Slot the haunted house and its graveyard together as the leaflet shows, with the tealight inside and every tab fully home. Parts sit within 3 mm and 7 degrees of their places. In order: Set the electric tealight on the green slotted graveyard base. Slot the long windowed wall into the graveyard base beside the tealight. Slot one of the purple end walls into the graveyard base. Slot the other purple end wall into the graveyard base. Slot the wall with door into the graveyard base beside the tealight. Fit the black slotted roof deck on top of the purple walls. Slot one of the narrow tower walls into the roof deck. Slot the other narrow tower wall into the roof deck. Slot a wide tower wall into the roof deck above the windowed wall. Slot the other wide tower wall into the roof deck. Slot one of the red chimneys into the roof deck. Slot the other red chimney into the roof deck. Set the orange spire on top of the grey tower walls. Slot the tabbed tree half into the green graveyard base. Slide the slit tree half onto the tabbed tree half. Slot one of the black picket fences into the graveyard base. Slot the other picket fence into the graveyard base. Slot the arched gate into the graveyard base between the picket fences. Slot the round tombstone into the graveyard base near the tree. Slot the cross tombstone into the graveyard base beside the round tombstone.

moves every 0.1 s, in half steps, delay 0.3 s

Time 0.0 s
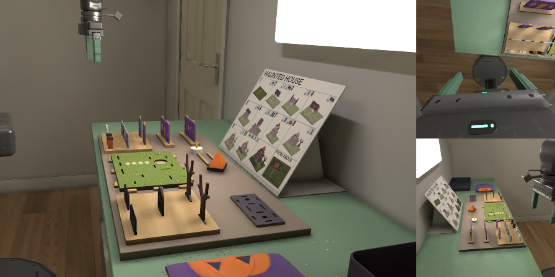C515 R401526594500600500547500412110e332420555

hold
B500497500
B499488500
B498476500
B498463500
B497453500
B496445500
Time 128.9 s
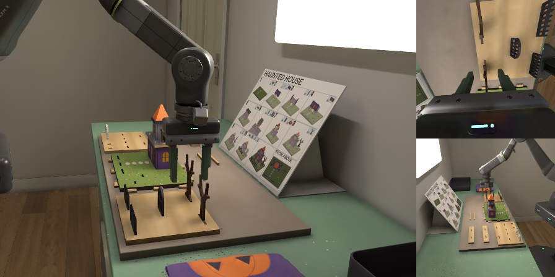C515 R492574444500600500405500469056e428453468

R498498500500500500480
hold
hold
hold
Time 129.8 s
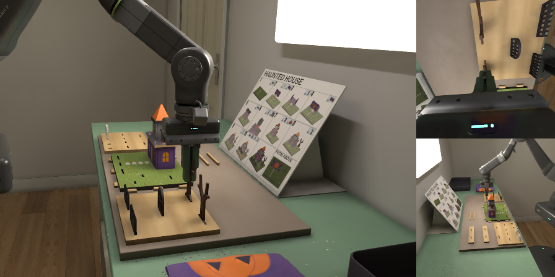C515 R492574444500600500405500469003e428453468

R492462512
R488474527
R477484550
R468490569
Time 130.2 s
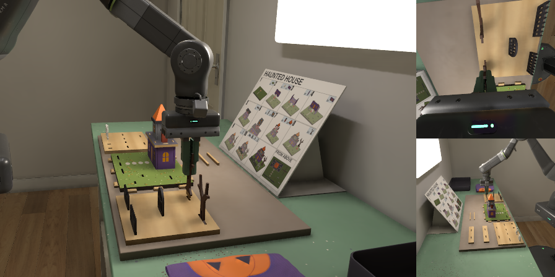C515 R492570444500600500405500469004e426451468

R462494585
R459498589
R463502580
R471504562
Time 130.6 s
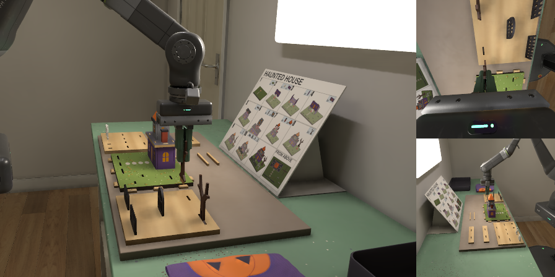C515 R487567456500600500405500469004e422446474

R482508539
R489508523
R494508510
R497506503
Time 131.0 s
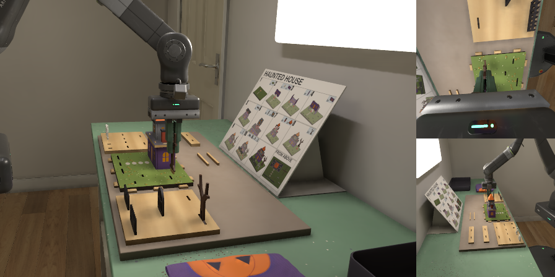C515 R480568471500600500405500469004e417442482

R498506500
R498504500
hold
hold
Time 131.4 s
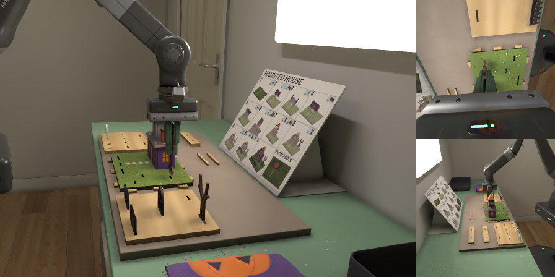C515 R480570473500600500405500469004e418443484

hold
R496500501
R496504499
R496506499
R498508500
R498508500
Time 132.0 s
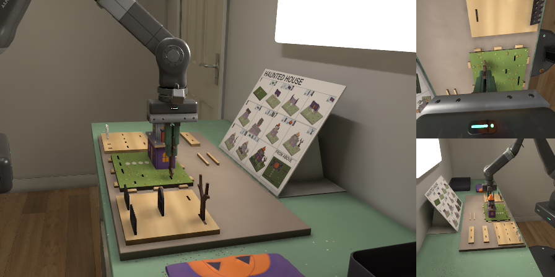C515 R480570473500600500405500469004e418443484

R498510500
R498510500
R498510500
R498506500
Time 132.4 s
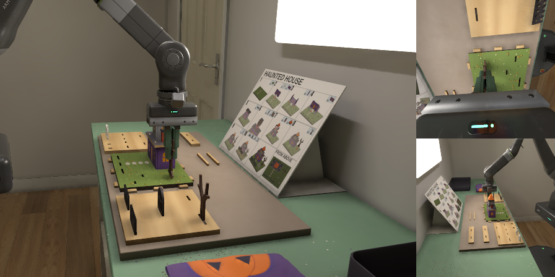C515 R480572473500600500405500469004e419444484

hold
hold
R498502500500500500512
hold
hold
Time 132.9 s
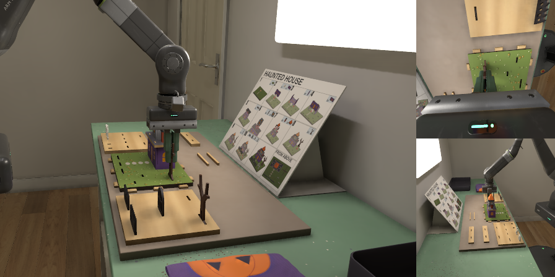C515 R480574473500600500405500469004e420445484

hold
hold
hold
hold
hold
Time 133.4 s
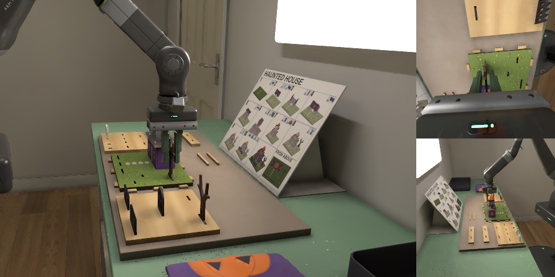C515 R480575473500600500405500469016e421445484

hold
hold
hold
hold
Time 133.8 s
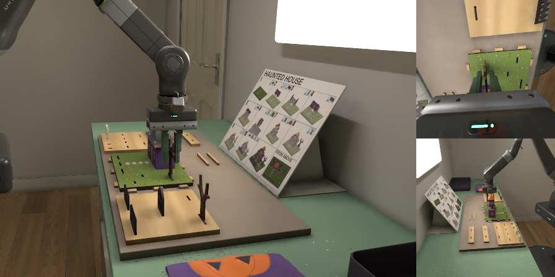C515 R480575473500600500405500469016e421445484

R498476500
R498452500
R496428501
R498418498
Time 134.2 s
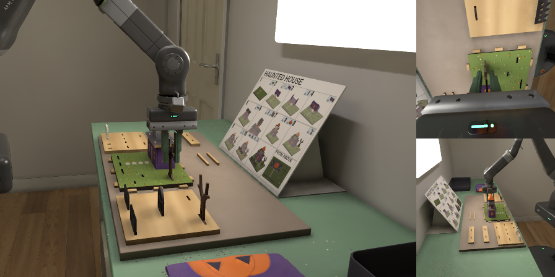C515 R480575473500600500405500469016e421445484

R502426489
R507442476
R516460455
R522472435
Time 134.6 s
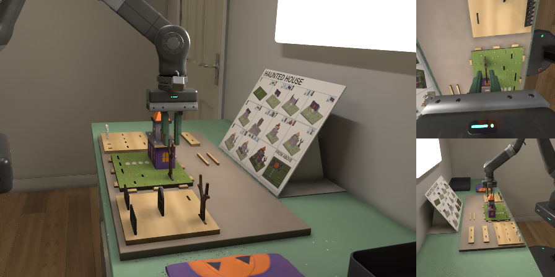C515 R480561473500600500405500469016e413439483

R529484420
R531490413
R533498410
R531504411
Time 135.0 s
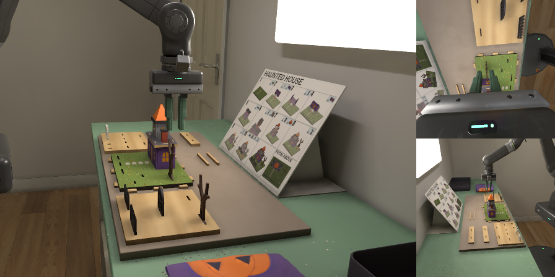C515 R483552464500600500405500469016e411437479

R531508411
R531512411
R531516411
R532518415
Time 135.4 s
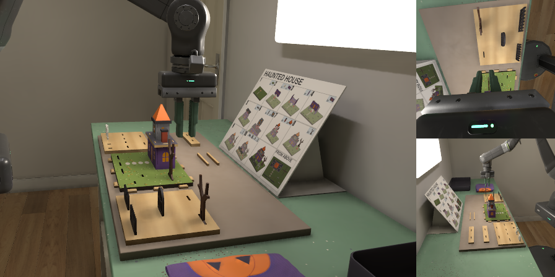C515 R490552445500600500405500469016e417442470

R527520428
R520524444
R510528465
R505530478
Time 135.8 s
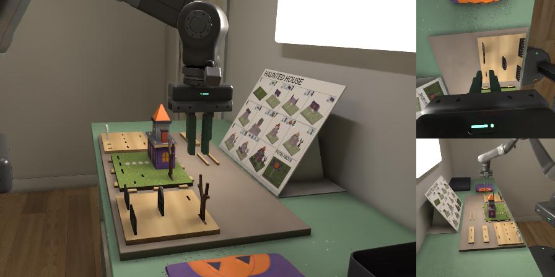C515 R497555426500600500405500469016e424450460

R500534492
R498538498
R498542500
R498540500
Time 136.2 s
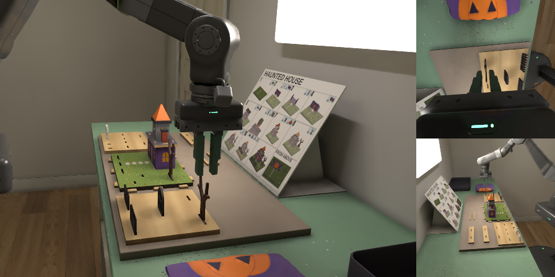C515 R501561417500600500405500469016e429457454

R498534500
R497528503
R498518502
R498510500
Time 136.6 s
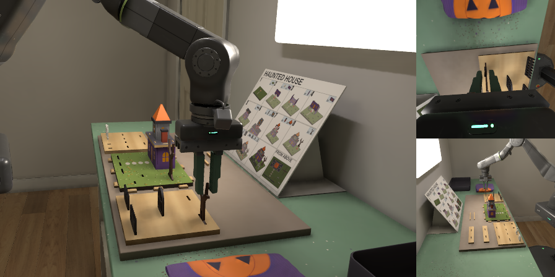C515 R501570416500600500405500469016e432461453

R498504500
hold
hold
hold
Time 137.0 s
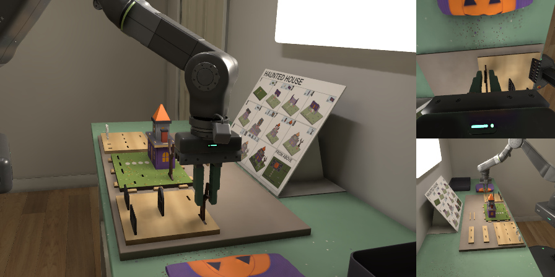C515 R501575417500600500405500469016e434463453

R498498500500500500484
hold
hold
hold
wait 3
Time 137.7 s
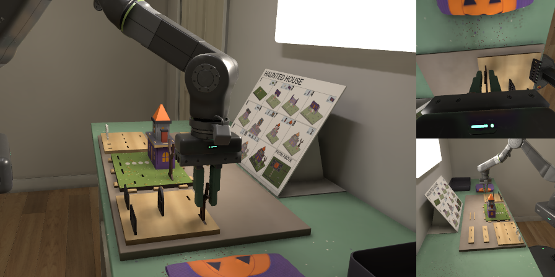C515 R501575417500600500405500469016e434463453

hold
hold
R496480501
R497462503
R492452512500492500500
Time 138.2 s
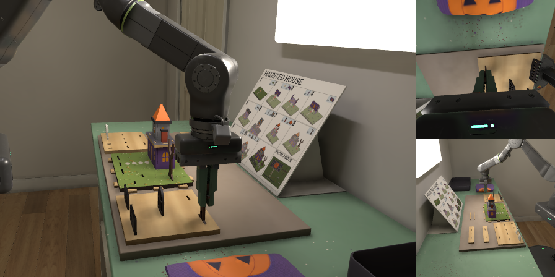C515 R501575417500600500405500469004e434463453

R489454525500480500500
R484456547500464500500
R478456567500448500500
R472456582500438500500
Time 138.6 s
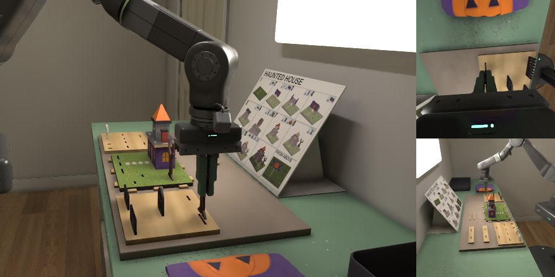C515 R500569417500600500406500467004e432460454

R469458591500432500500
R468460593500428500500
R470462593500428502500
R470464593500428502500
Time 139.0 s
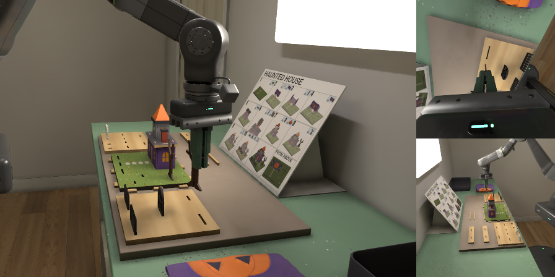C515 R497560430500600500423500436004e425451462

R468466593500428500500
R468470593502428500500
R469474589502430500500
R474482576500440502500
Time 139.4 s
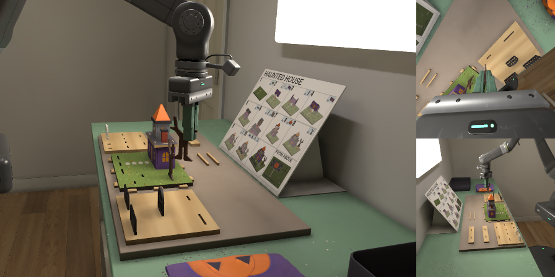C515 R491552450500600500466500406004e417442472

R479488560500454500500
R486496538500470500500
R490506521500482500500
R494522510
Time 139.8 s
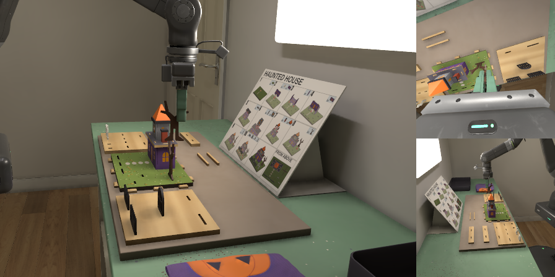C515 R485547469500600500516500401004e409436481

R497534505
R498536500
R498534498
R498524498
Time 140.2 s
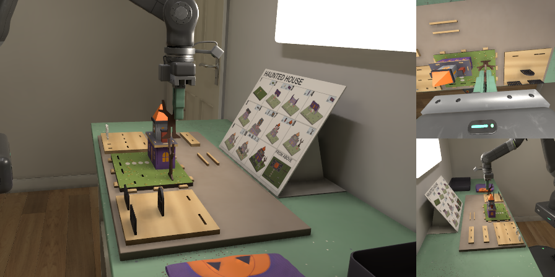C515 R483549475500600500531500405004e409436483

R498512500
hold
hold
hold
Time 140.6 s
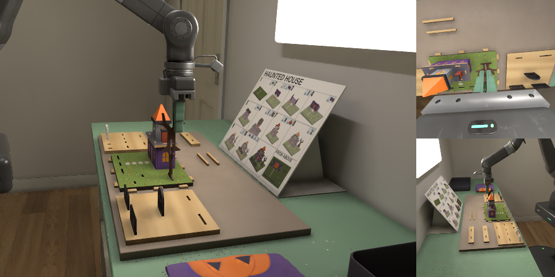C515 R483556475500600500531500405004e412439484

R498500500
R498502500
R498506500
R496508501
R496508501
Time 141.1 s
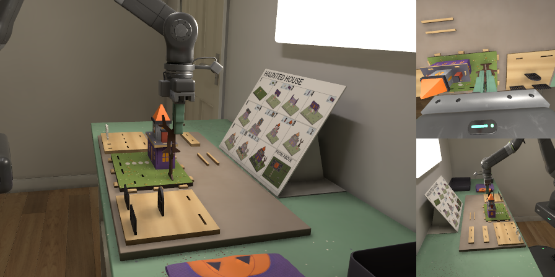C515 R483557475500600500531500405004e413439484

R498508500
R498510500
R498510500
R498510500
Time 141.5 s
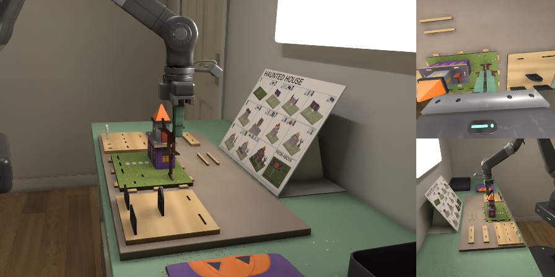C515 R483559475500600500531500405004e414439484

R498510500
R496510501
R496510501
R498510500
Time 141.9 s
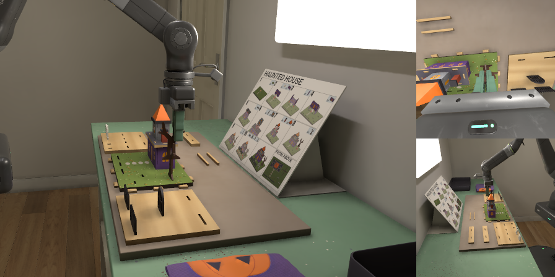C515 R483561475500600500531500405004e415441484

R498510500
R498510500
R498510500
R498510500
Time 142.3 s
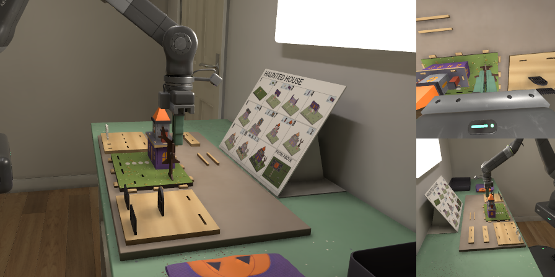C515 R483564475500600500531500405004e416442484

R498510500
R498510500
R498510500
R498510500
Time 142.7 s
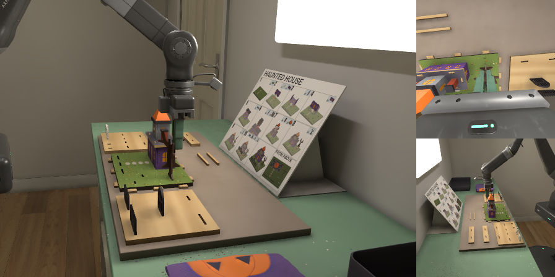C515 R483567475500600500531500405004e418443484

R498508500
R498508500
R498510500
R498510500
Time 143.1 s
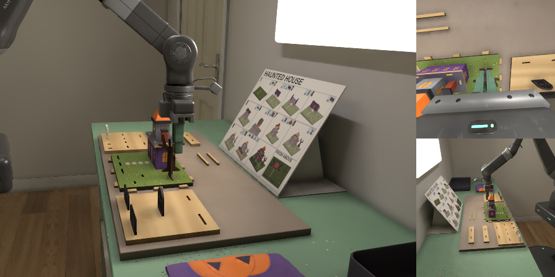C515 R483569475500600500531500405004e419444485

R496510501
R496510501
R498508500
R498504500
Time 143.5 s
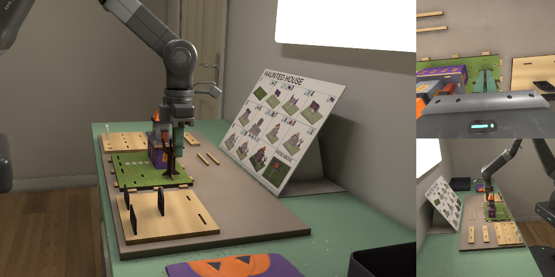C515 R483571475500600500531500405004e420445485

hold
hold
R498500500500500500512
hold
hold
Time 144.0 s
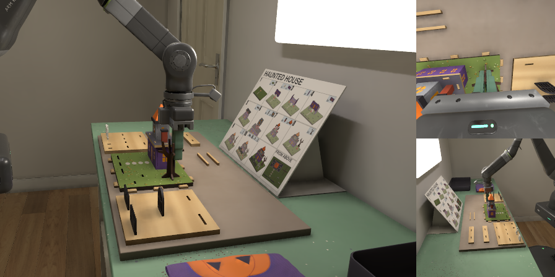C515 R483573475500600500531500405004e421446485

hold
hold
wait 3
R498478500
R498454500
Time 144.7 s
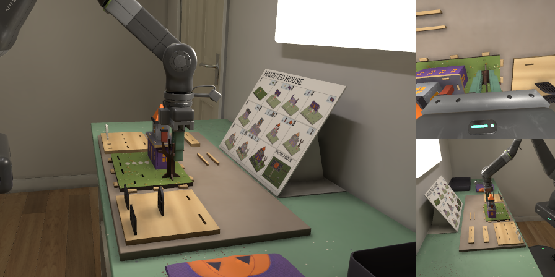C515 R483573475500600500531500405016e421446485

R498434500
R498428498
R491442490500510500500
R485462479500524500500
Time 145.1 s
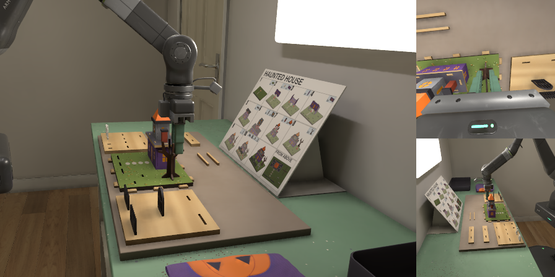C515 R483567475500600500531500405016e419444484

R477482460500544500500
R469494444500562500500
R462506431500576500500
R456516424500584500500
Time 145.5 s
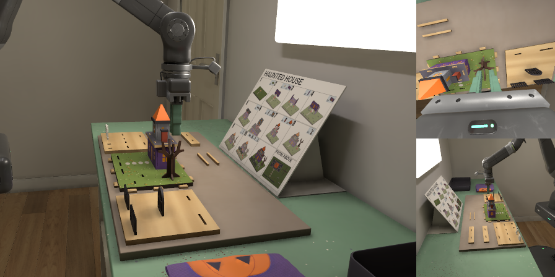C515 R481556471500600500519500402016e412438483

R456524422500586500500
R456528422500586500500
R456532422500588500500
R456534424500586500500
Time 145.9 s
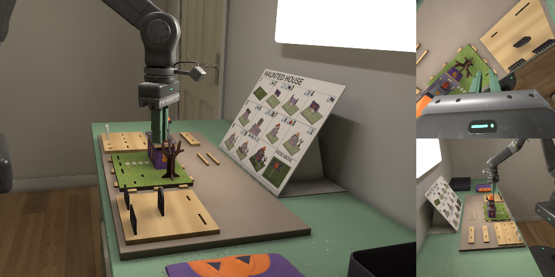C515 R473559456500600500463500407016e409436476

R463538437498572500500
R470540451498556500500
R481540470500536500500
R488538482500520500500
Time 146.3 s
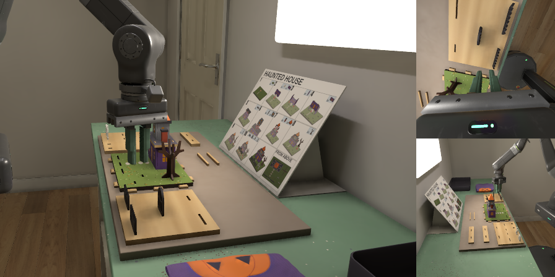C515 R464566440500600501415501447016e409437467

R494538491498508500500
R498536498
R498532502
R498526502
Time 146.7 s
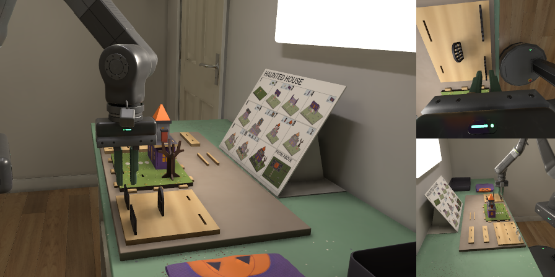C515 R461575434500600500405500469016e414441462

R498518500
R498510500
hold
hold
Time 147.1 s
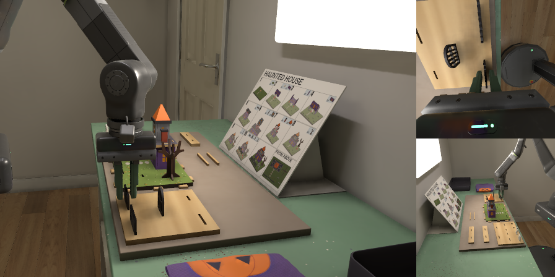C515 R461581434500600500405500469016e418445461

hold
R498500500500500500484
hold
hold
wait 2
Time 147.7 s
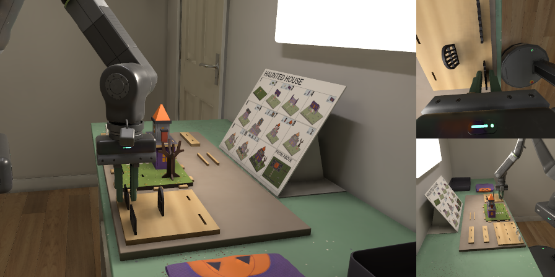C515 R461583434500600500405500469016e419446461

hold
hold
hold
R498480500
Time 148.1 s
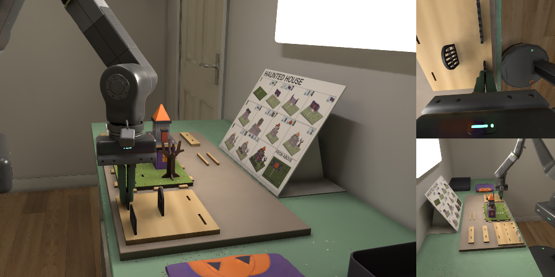C515 R461583434500600500405500469003e420446461

R497464503
R493462514
R492472527
R486482546
R482488564
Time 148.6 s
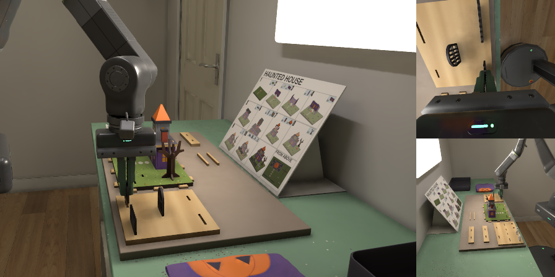C515 R461578434500600500405500469003e417443461

R477492579
R475496588
R474500592
R474502592
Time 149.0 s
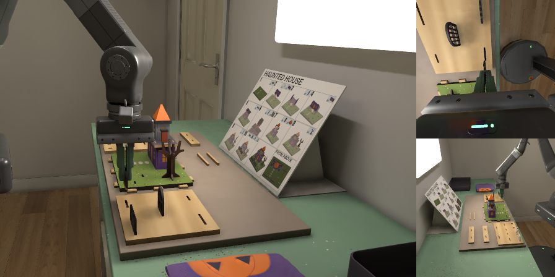C515 R458575445500600500405500469003e413439467

R473504590
R473506588
R478506575
R482506557
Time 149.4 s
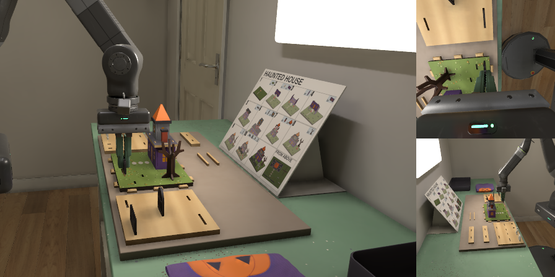C515 R453575464500600499405499469003e410436478

R488506538
R493506522
R496506509
R498506502
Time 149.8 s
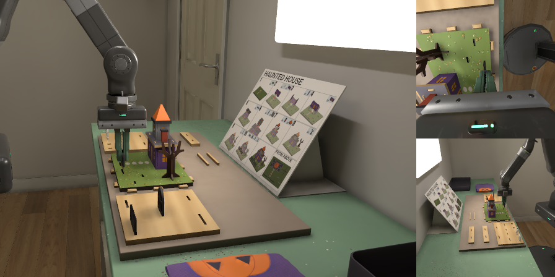C515 R449577479500600500405500469003e408436487

R498506500
R498504500
hold
hold
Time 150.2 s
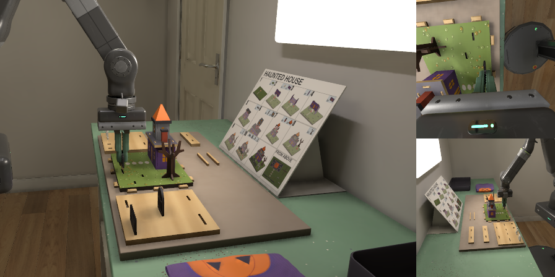C515 R449578481500600500405500469003e408436489

R498500498
R500502498
R500506498
R500508498
R498508500
R498508500
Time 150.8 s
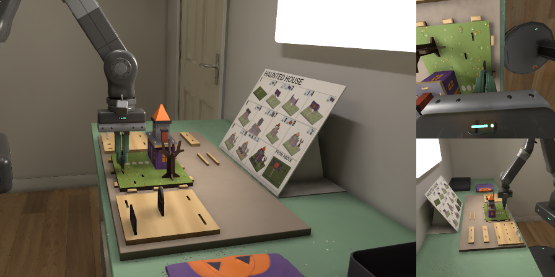C515 R449579481500600500405500469003e409437489

R498510500
R498512498
R498510500
R498506500
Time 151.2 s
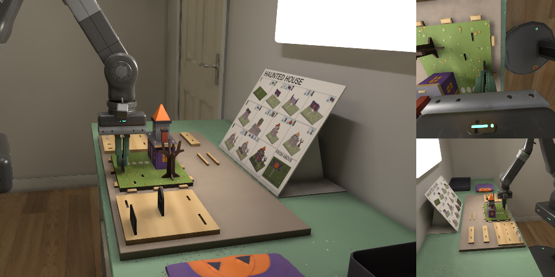C515 R449581481500600500405500469003e411438490

hold
hold
R498498500
hold
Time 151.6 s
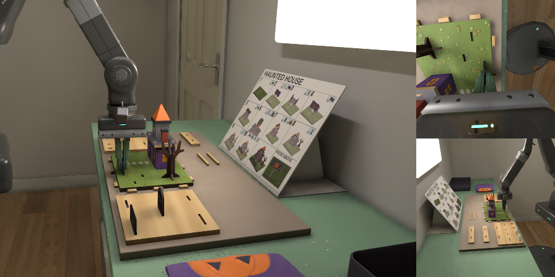C515 R449583481500600500405500469003e413439490

hold
hold
R498500500500500500513
hold
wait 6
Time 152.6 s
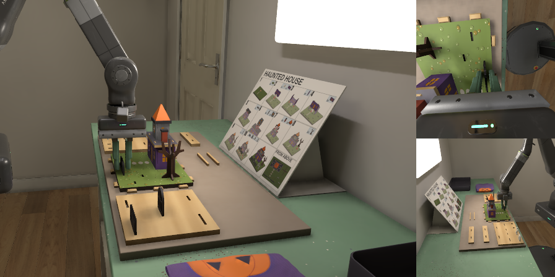C515 R449583481499600500405499469016e413440490

hold
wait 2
R498484498
R498470498
R498460498
